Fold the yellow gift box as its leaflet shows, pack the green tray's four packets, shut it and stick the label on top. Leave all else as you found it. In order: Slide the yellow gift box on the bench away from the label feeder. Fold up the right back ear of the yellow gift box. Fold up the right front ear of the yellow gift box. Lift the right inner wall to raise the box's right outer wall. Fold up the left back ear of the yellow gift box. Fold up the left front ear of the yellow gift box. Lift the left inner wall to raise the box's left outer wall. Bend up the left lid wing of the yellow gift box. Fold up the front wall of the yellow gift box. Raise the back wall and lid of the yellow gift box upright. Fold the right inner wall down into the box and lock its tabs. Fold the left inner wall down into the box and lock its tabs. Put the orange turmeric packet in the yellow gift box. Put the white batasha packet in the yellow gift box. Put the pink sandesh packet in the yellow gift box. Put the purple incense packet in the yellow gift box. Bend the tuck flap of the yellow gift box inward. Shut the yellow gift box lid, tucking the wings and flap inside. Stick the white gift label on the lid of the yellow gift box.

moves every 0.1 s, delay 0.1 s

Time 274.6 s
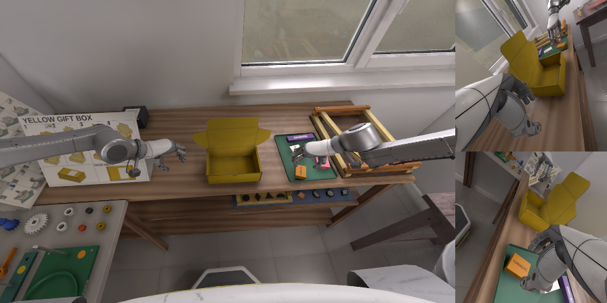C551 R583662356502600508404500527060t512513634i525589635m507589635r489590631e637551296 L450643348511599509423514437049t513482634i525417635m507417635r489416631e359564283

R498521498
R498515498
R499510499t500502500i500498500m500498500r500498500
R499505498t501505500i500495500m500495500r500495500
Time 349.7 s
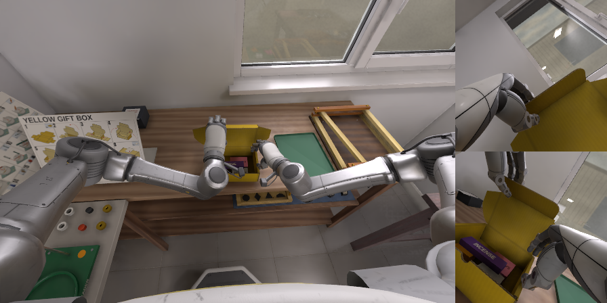C551 R531651362477588542482454587049t513519633i525583636m506583636r489584631e624579306 L494619371501558582500582442027t515470634i525425635m507428635r489428632e408591315

L500498499498500500500i500498501
Rt497484500
Rt498485500 L496500500m500499500r500499500
L479499500498502499500t499504500i500496500m500495500r500496500e477490495
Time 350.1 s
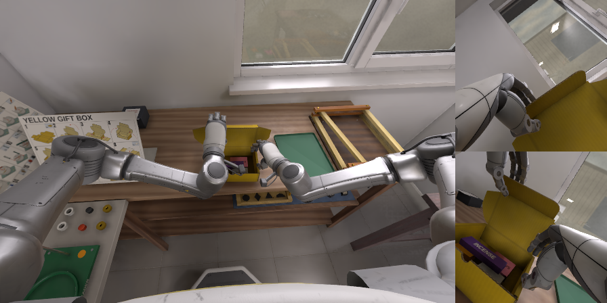C551 R531651362477588542482454587048t514519633i525583636m506583636r489584631e624580306 L494618371501560580499580440039t514477634i525421635m506422635r489421632e407591315

R499506499 L460499500495503499500t499505500i500495500m500495500r500495500e457480489
R499500499t498486501 L450499500493505499500e447474482
R500495499t498487501 L450499501491506499500e446471478
R504493499t498490500 L456498502491505499500e454470479
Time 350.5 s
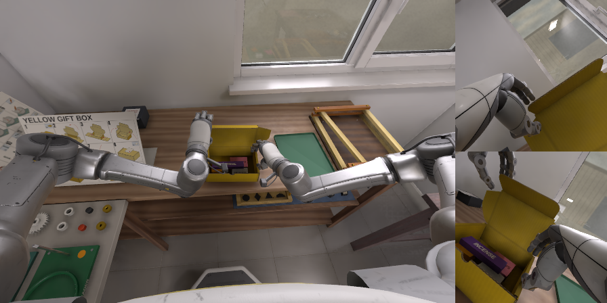C551 R531651361477588542482454587052t513515633i525583636m506583636r489584631e624579305 L478619371506567574497575433049t513482634i525417635m506417635r489416632e387580307

R508493498t499495500 L463498503492505498500e463471480
R515493498t500502500 L470500510491506499500e470470483
R521494497t501508501 L475502519489507499500e477471487
R529494497t501509501 L480503526488508498500e485474492
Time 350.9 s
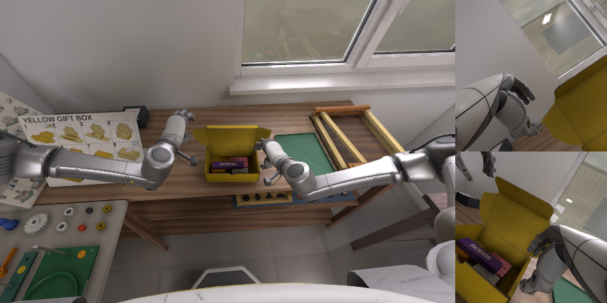C551 R535648361477587543482453587058t512509633i525583636m506583636r489584631e627576303 L464619373512575565492566426049t513482634i525416635m506417635r489416632e375571301

R535493498 L484504529487509498500e492476497
R533492502 L488502526489507498500e497480501
R527491506 L491502520492505498500
R518487514 L495507514495504499500
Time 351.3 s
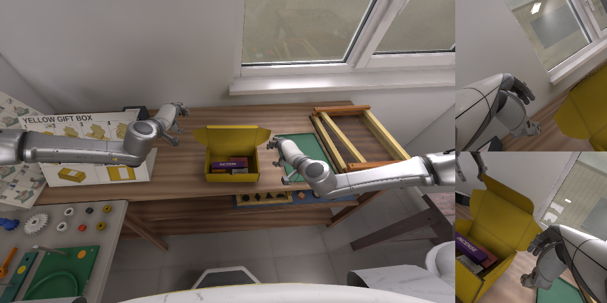C551 R548646361477587543482453586050t513518634i525583636m506583636r489584631e636569295 L457621384521585549484552416049t513482634i525416635m506417635r489416632e370560299

R511484523e501484503 L498510511497503500500
R508480532e497484508 L502516509498501500500
R507477538e496485509 L505518506
R505479535e495487510 L504512502
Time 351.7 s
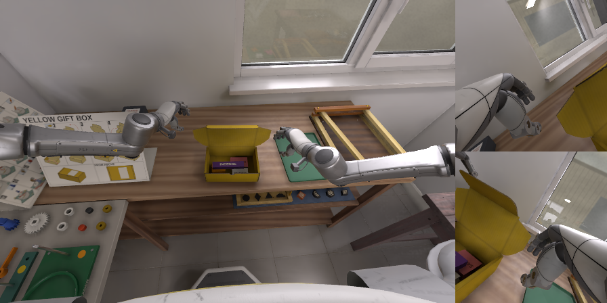C551 R554639371477587543482453586049t513518634i525583636m506583636r489584631e637561295 L457626390523588542481547414049t513482634i525416635m506417635r489416632e372561301

R502482528e493489512
R495484526
R489486525
R492492516
